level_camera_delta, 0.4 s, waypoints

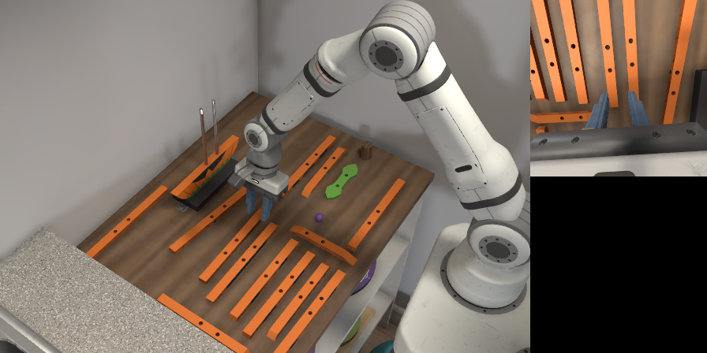R -13 1076 905, -7 99 -11, -83 0 56, 28. Base. Camera 1168, 0 73 68, 100 0 0

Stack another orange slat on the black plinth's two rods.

R482534446512499492500 B500500500
